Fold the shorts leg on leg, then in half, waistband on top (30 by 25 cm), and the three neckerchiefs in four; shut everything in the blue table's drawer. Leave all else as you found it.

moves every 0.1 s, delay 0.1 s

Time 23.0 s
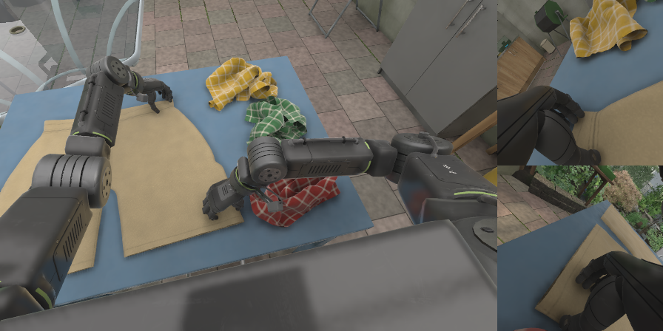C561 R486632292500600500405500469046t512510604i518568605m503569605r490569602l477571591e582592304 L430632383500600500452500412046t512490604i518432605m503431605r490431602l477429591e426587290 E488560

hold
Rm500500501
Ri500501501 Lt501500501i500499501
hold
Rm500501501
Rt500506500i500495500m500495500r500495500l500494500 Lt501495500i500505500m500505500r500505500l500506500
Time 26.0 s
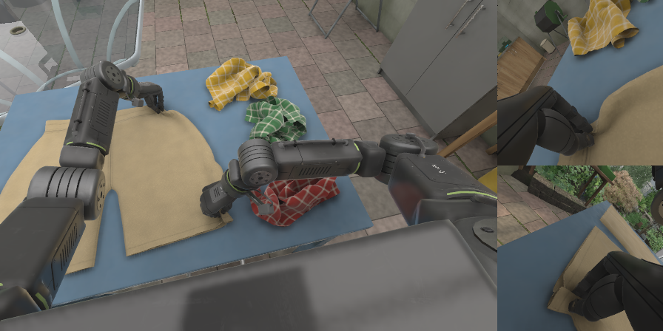C560 R482633291500600500405500469001t511531605i517543605m503545605r489539602l477540592e577594305 L428632380500600500452500412000t513470605i518459605m505459605r489461603l476460592e422591287 E488560

Li496525485
Lt507456471
R500501499t508543471 L499501499
R499497498 L499498499
R498491498i497475486 L499494499m501512493
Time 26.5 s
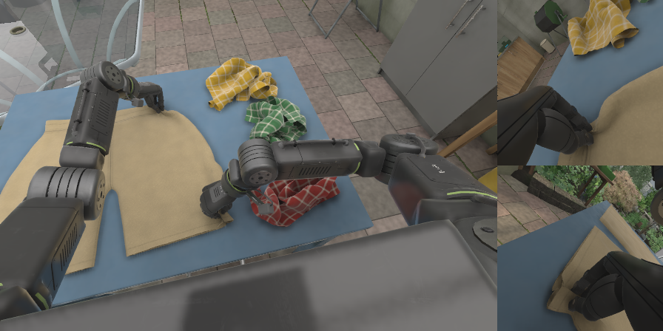C560 R482632291500600500405500469000t511531604i518543606m501544605r489539602l477540592e577594305 L428632379500600500452500412000t513469605i518458606m504459605r489461603l476460592e422591287 E488560

R497484498 L498489498e492496499
R497479499m503487494 L497485497e490495499
R496475498 L496482496i496527484e490494499
R494472498m502487493 L496480496m502512493
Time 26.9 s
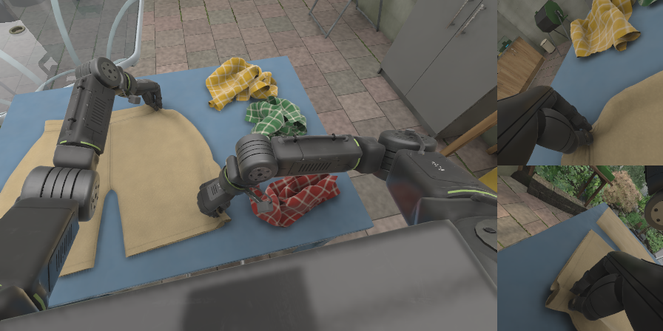C561 R481626290500600500405500469000t512531604i518543606m505545606r489539602l477540592e575592307 L427628379500600500452500412000t513469605i518458606m503459605r489461603l476460592e419590286 E488560

R493470498 L495478496
R492469497 L494477496
R491467497e485480517 L492476496
R489467496e484474520 L490475495e488490500
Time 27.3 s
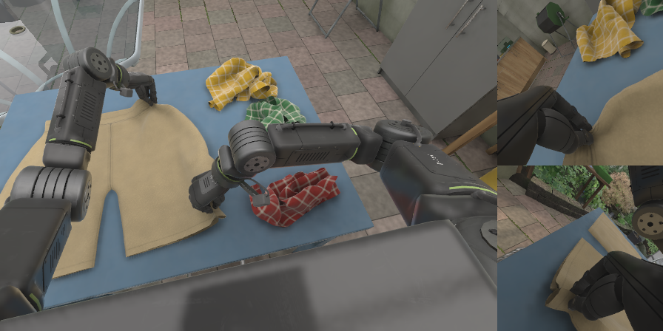C561 R479616290500600500405500469000t512531604i518543606m504545605r489539602l477540592e571588311 L425621378500600500452500412000t513469605i518458606m503459605r489461602l476460592e416588285 E488560

R487466496e481472520 L488475495e484487500
R485467495e480471519 L487476495e481485499
R484468495499501500500e479471517 L487478494e481484498
R483469495e478472515 L486479494e482484497
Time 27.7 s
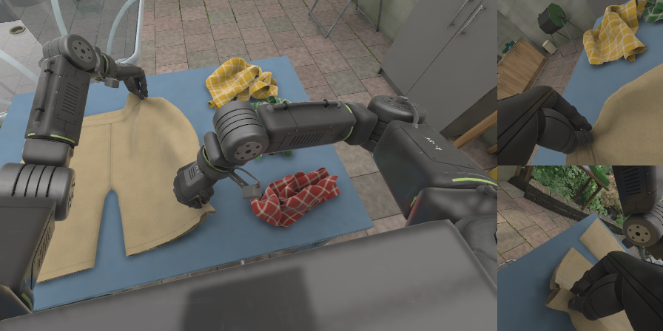C561 R474605289500600500405500469000t512531604i518543606m504545605r489540602l477540592e564578318 L421613377500600500452500412000t513469605i518458606m503459605r489462602l476460592e411584284 E488560

R482471495500502500500e478470514 L486482494e482484497
R482473494e478470512 L486483494e484485497
R482476494500502501500e478475509 L487486494e486486497
R483478494 L487487494e489489497
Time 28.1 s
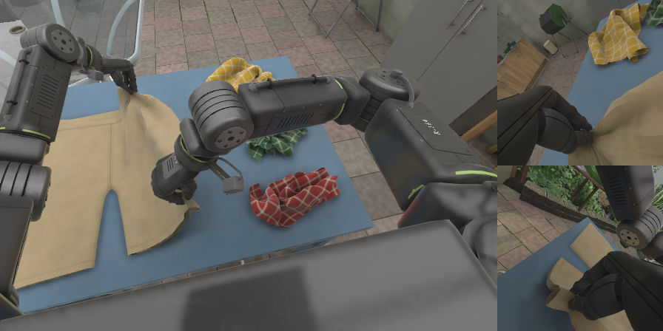C561 R468596287500600500404500471000t512532604i518543606m504545605r489540602l477540592e557569322 L416608375500600500452500412000t513469605i518458606m503460605r489462602l476460592e405579283 E488560

R485481495 L489489495e491490497
R488485496500501500500e485484504 L491491496e493491499
R493490497e492487503 L494494497
R497495498
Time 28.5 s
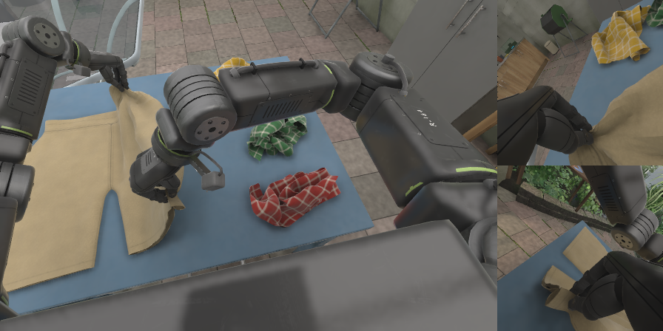C561 R463591286500600500404500472000t512532604i518543606m504545605r489539602l477540592e551563323 L413605374501600500452500412000t513469605i518458606m503460605r489462602l476460592e402577282 E488560

hold
hold
hold
hold
hold
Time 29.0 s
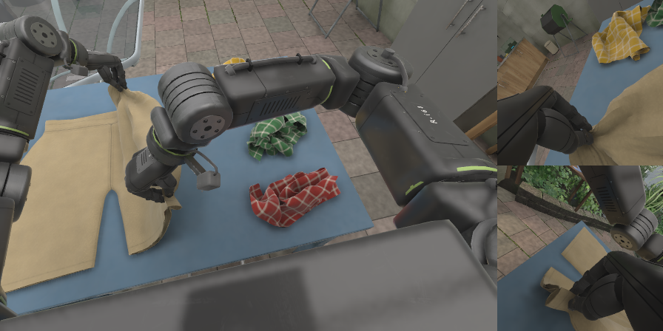C561 R463591286500600500404500472000t512532604i518543606m504545605r489539602l477540592e551563324 L412605374500600500452500412000t513469605i518458606m503460605r489462602l476460592e401576282 E488560

R502499499 L502499499
hold
hold
hold
hold
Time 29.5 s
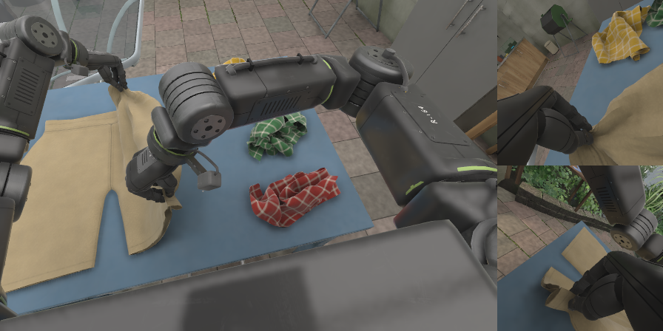C561 R463591286500600500404500472000t512532604i518543606m504545605r489540602l477540592e551563324 L412605374500600500452500412000t513469605i518458606m503460605r489462602l476460592e401577282 E488560

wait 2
L502499499
R502500499 B500501500
R503500499 L503499499 B500502500
R504500499 L504499499 B500503500
R505499500 L505499500 B500503500
R506499500 L506499500 B500504500
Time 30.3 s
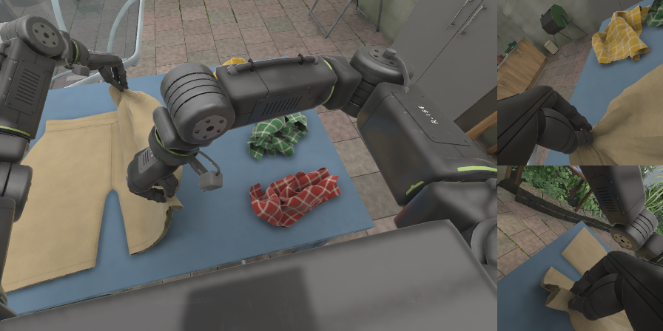C561 R464591286500600500404500472000t512532604i518543606m504545605r489539602l477540592e552563323 L413605374500600500452500412000t513469605i518458606m503460605r489462602l476460592e402577282 E488560

R507499501 L507499501 B500505500
R508499501 L508499500 B500506500
R509499501 L509499501 B500507500
R510499501 L510498501 B500508500
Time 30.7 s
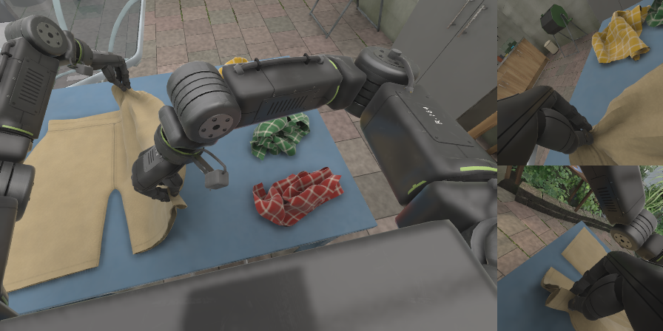C561 R466591287500600500404500472000t512532604i518543606m504545605r489539602l477540592e554563323 L415605374500600500452500412000t513469605i518458606m503460605r489462602l476460592e402577282 E488560

R511500501 L511498501 B500509499
R512500501 L512498501 B500509499
R513500501 L513499501 B500510500
R514499501 L514499501 B500510500
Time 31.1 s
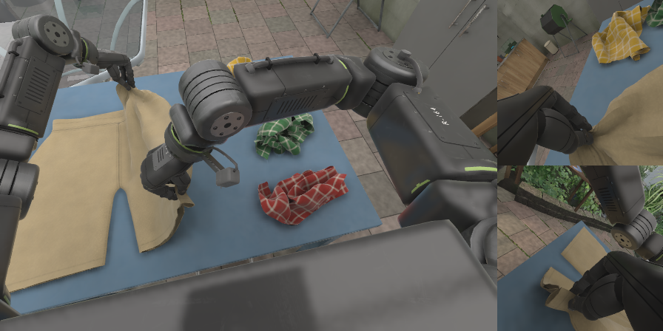C561 R469591288500600500404500472000t512532604i518543606m504545605r489539602l477540592e558563323 L419605375500600500452500412000t513469605i518458606m503460605r489462602l476460592e403577283 E488560

R514499502 L514499502 B500511500
R515499502 L515499502 B500512500
R516499503 L516499502 B500513500
R516499502 L516499502 B500513500
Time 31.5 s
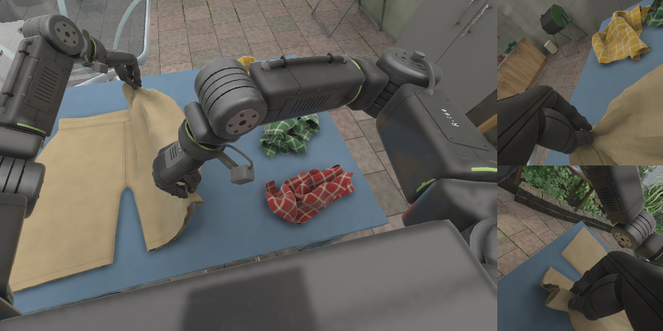C561 R474591288500600500404500472000t512532604i518543606m504545605r489539602l477540592e563563322 L423605376500600500452500412000t513469605i518458606m503460605r489462602l476460592e405578284 E488560

R517500503 L517499502 B500514500
R518500502 L518499503 B500514500
R519500503 L519499503 B500515499
R519499503 L519499503 B500515499
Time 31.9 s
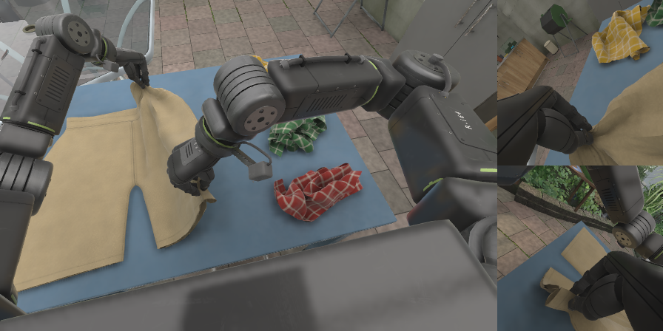C561 R479591290500600500404500472000t512532604i518543606m504545605r489539602l477540592e570564321 L429605377500600500452500412000t513469605i518458606m503460605r489462602l476460592e407578286 E488560

R520499503 L520499503 B500516500
R520499503 L520499503 B500516500
R521500503 L520499503 B499517500
R521500503 L521499503 B499517500
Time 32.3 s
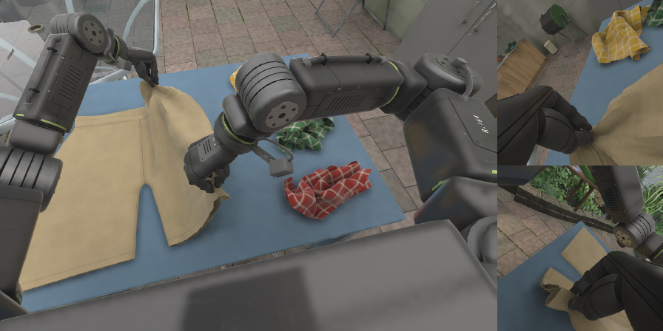C561 R486591291500600500404500472000t512532604i518543606m504545605r489539602l477540592e577563318 L435605378500600500452500412000t513469605i518458606m503460605r489462602l476460592e410578287 E488560

R521499503 L521498503 B500517500
R521499504 L521499503 B500517499
R522499505 L522499504 B500518499
R522500504 L522500503 B500518500
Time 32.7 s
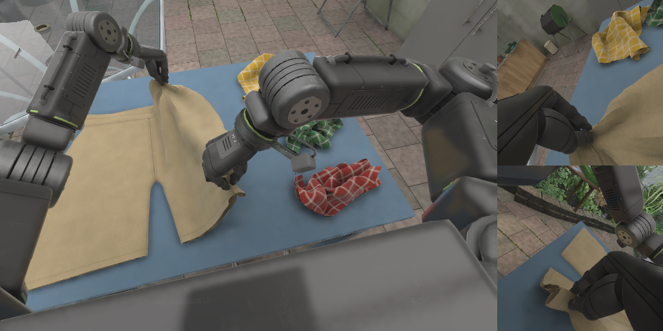C561 R493591293500600500404500472000t512532604i518543606m504545605r489539602l477540592e585563314 L442605380500600500452500412000t513469605i518458606m503460605r489462602l476460592e414578290 E488560

R522499503 L522499503 B500518500
R522500503 L522499503 B500518500
R523500504 L522499504 B500518500
R523500504 L522499504 B500518500
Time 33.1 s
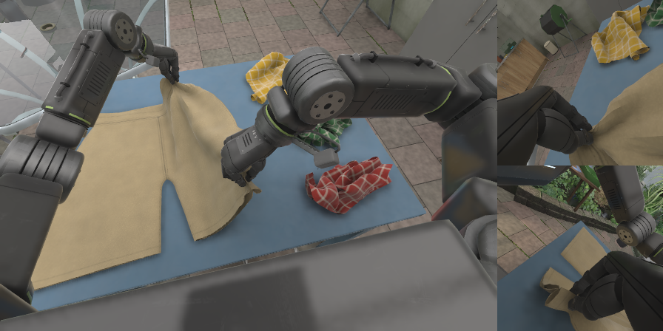C561 R500591294500600500404500472000t512532604i518543606m504545605r489539602l477540592e594562309 L449605381500600500452500412000t513469605i518458606m503460605r489462602l476460592e418578292 E488560

R522499504 L522499504 B500518499
R522499503 L522499503 B500518499
R522499504 L522499503 B500518500
R522499504 L521499503 B500518500
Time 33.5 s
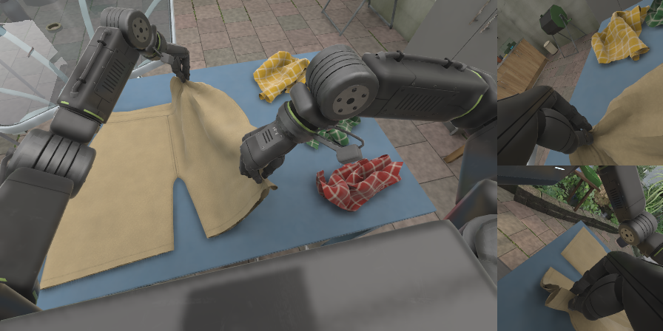C561 R507591296500600500404500472000t512532604i518543606m504545605r489539602l477540592e602561303 L456605383500600500452500412000t513469605i518457606m503460605r489462602l476460592e422577294 E488560

R521499504 L521499503 B500517500
R521500503 L521499503 B500517500
R521500503 L521499503 B499517500
R520500503500499499500 L520499503 B499517499
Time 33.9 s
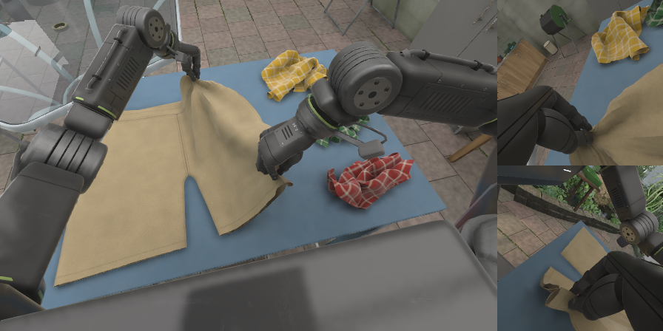C561 R515591297500600500404500472000t512532604i518543606m504545605r489540602l477540592e608559296 L464605384500600500452500412000t513469605i518457606m503460605r489462602l476460592e427576296 E488560

R519499503 L519499503 B500516499
R519499503 L519498503 B500516500
R519499504 L519499504 B500516500
R519499503 L518499503 B500515500
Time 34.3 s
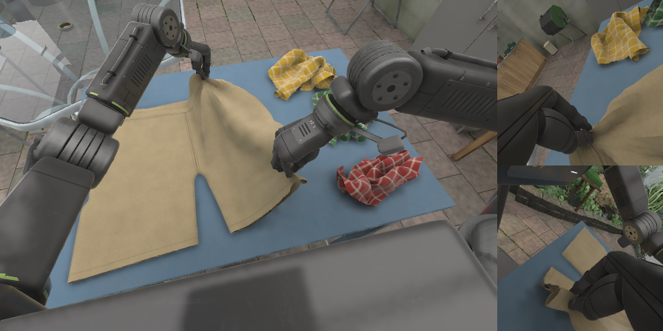C561 R521591299500600500404500471000t512532604i518543606m504545605r489540602l477540592e613557289 L470605386500600500452500412000t513469605i518457606m503460605r489462602l476460592e432575298 E488560

R518499502 L517499502501499500500 B500515500
R517499503 L517499502 B500514500
R516499503 L516499502 B500514499
R515499503 L515499502500500500500 B500513499
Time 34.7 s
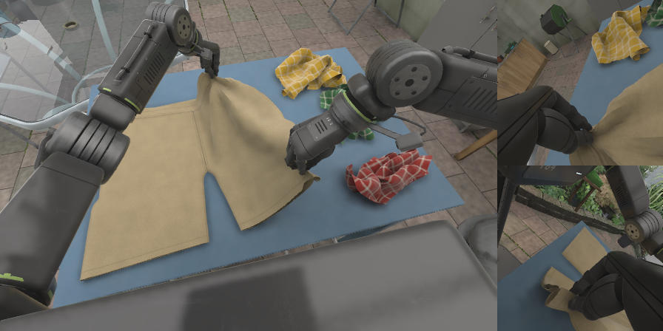C561 R527591300500600500404500471000t512532604i518543606m504545605r489540602l477540592e617555283 L476605387500600500452500412000t513469605i518457606m503460605r489462602l476460592e437573299 E488560

R515500502 L515499502 B500512500
R514500501 L514499501 B500511500
R513499501 L513499501 B500511500
R512499502 L512499501 B500510500
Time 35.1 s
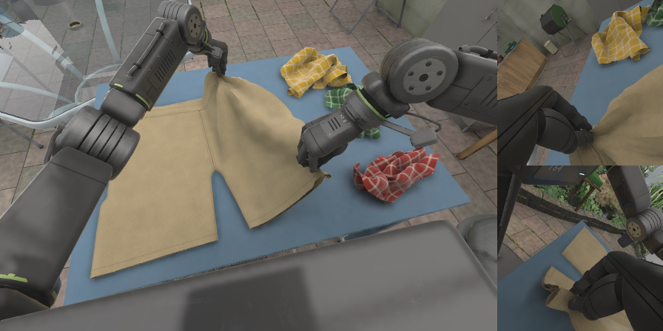C561 R532591301500600500404500471000t512532604i518543606m504545605r489540602l477540592e620553278 L481605388500600500452500412000t513469605i518457606m503460605r489462602l476460592e441571300 E488560

R511499502 L511498501 B500510500
R511499501 L510499501 B500509500
R510499501 L509499501 B500508500
R509499500 L508499500 B500507500
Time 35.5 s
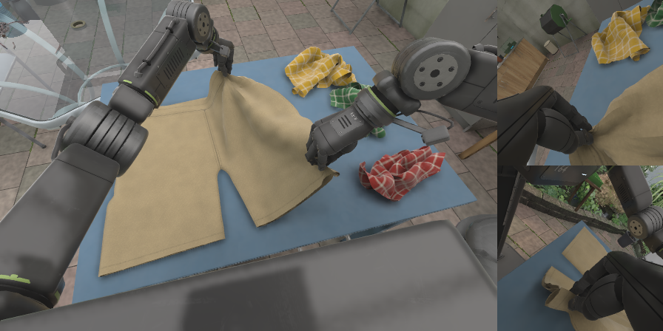C561 R536591302500600500404500471000t512532604i518543606m504545605r489540602l477540592e622551275 L485605389500600500452500412000t513469605i518457606m503460605r489462602l476460592e445570301 E488560

R508500501 L508499500 B500507499
R506500500 L507499500 B500506499
R505499500 L506499499 B500505500
R504499500 L504498499 B500504500
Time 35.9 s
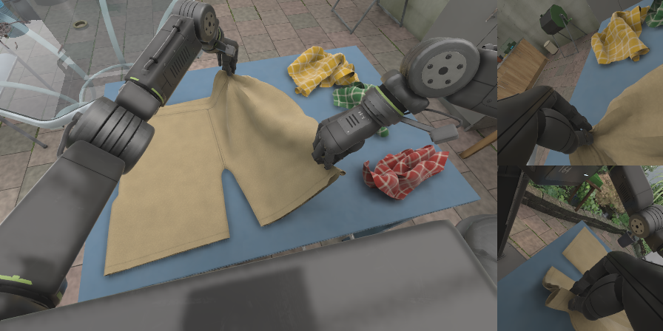C561 R539591303500600500404500471000t512532604i518543606m504545605r489540602l477540592e623550273 L488605390500600500452500412000t513469605i518457606m503460605r489462602l476460592e448568301 E488560

R504499500 L503499499
L502499499 B500502500
R502499499 L502499499
hold
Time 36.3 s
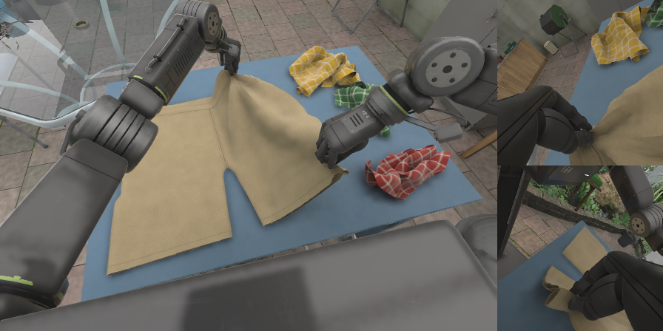C561 R540591303500600499404500471000t512532604i518543606m504545605r489540602l477540592e623550272 L489605390500600500452500412000t513469605i518457606m503460605r489462602l476460592e449568301 E488560

hold
hold
hold
hold
R493494497 L496497497
